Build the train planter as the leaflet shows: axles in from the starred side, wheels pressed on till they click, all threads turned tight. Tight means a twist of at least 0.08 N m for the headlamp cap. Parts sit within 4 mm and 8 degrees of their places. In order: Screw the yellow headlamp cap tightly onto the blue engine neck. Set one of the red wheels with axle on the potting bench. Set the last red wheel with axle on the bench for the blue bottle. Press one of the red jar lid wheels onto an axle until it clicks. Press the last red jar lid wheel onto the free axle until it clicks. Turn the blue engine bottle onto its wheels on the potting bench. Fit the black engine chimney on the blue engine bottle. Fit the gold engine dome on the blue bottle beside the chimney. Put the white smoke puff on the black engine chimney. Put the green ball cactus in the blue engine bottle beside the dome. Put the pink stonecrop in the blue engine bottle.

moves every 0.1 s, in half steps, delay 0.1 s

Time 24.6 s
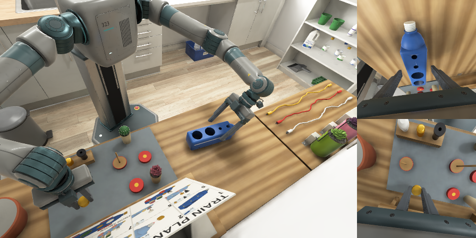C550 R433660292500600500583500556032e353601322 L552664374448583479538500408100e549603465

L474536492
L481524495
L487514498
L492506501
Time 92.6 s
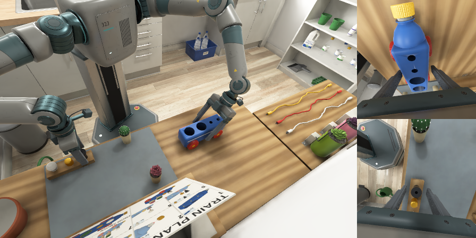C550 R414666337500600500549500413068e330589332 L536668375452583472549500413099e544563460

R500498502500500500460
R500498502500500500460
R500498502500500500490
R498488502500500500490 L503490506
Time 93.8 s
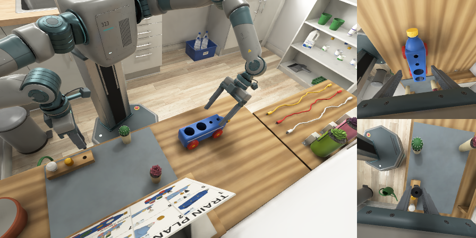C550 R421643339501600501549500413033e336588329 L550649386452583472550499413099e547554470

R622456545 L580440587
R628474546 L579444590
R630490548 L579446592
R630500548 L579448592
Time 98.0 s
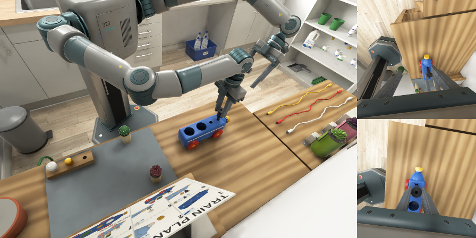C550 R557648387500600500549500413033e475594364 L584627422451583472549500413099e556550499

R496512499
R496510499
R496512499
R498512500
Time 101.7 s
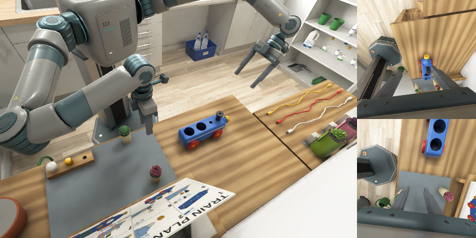C550 R475643357501600499549499413049e402599318 L584627422451583472549500413099e556550499

R368512454
R368512454
R370512454
R370512454
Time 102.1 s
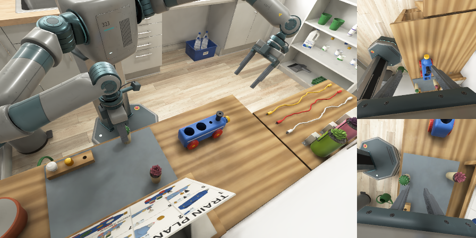C550 R452645348501600500550499413049e375598317 L584627422451583472549500413099e556550499

R370512456
R370514456
R370516456
R372522456
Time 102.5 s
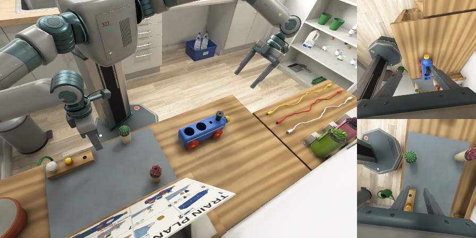C550 R430648340500600500549500413049e347593324 L584627422451583472549500413099e556550499

R381530458
R396540464
R420544473
R448540483
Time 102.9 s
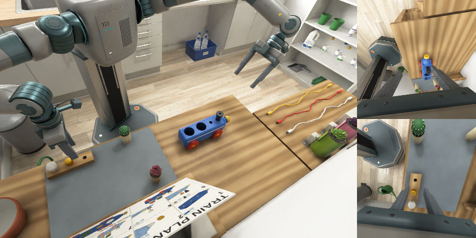C550 R410653333500600500549500413049e324585336 L584627422452583472549500413099e556550498

R472530493
R487520498
R496512501
hold
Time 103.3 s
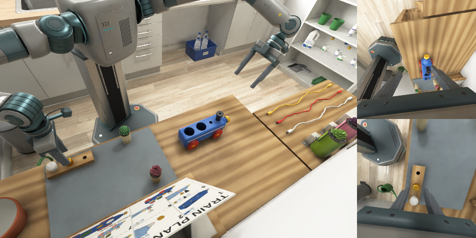C550 R403659330500600500549500413049e319582340 L584627422452583472549500413099e556550498

hold
hold
R498500502
R498508502
R498522502
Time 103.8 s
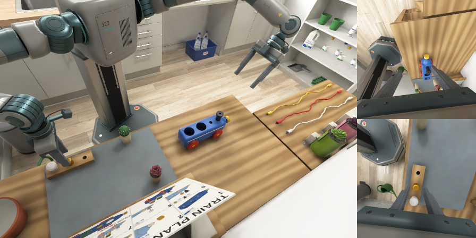C550 R403660330500600500549500413049e319582340 L584627422452583472549500413099e556550498

R499534504
R499540504
R499534504
R498526502
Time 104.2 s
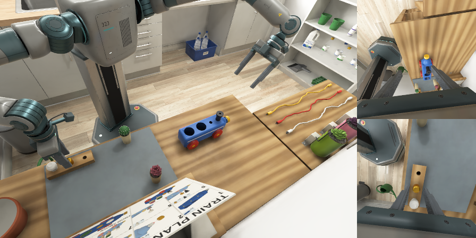C550 R403666330500600500549500413049e319582340 L584627422452583472549500413099e556550498

R498516502
hold
R500502502
hold
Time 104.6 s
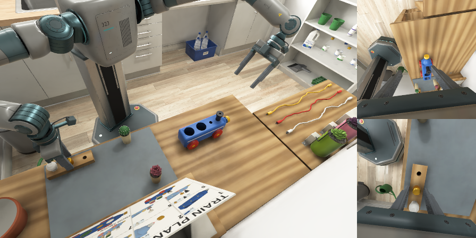C550 R402669330500600500549500413049e320583339 L584627422452583472549500413099e556550498

hold
hold
R498498502500500500460
R498498502500500500460
R498498502500500500463
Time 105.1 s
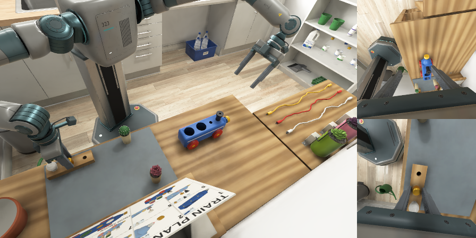C550 R402670330500600500549500413026e320583339 L584627422452583472549500413099e556550498

hold
R500488502
R500470502
R505446503
R514422508
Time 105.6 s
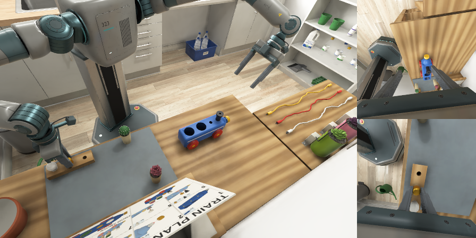C550 R402668330500600500549500413026e320582339 L584627422452583472549500413099e556550498

R533412514
R563414525
R591428535
R613448543
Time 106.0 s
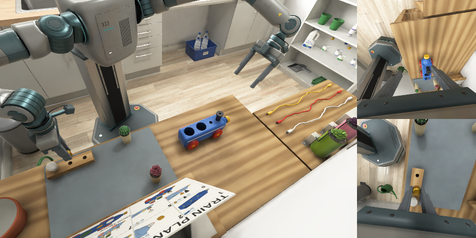C550 R407655332500600500549500413026e322583337 L584627422452583472549500413099e556550498

R622466545
R628480548
R628486548
R628492548
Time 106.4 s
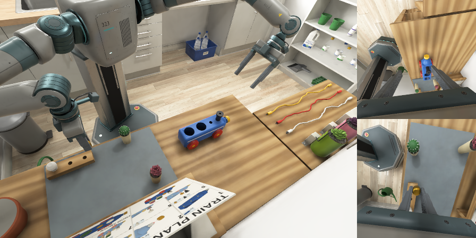C550 R427648339500600500549500413026e344594325 L584627422452583472549500413099e556550498

R628494548
R628496548
R628498548
R628498548
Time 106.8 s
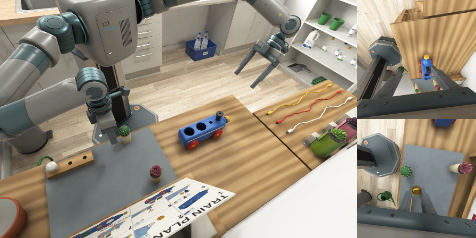C550 R449647347499600500549500413026e373602318 L584627422452583472549500413099e556550498

R628498548
R626496549
R628496548
R628496548
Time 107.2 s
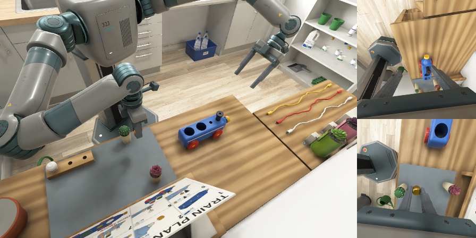C550 R471647354499600500549501413026e400606319 L584627422452583472549500413099e556550499

R628498546
R626498547
R626498547
R626496547
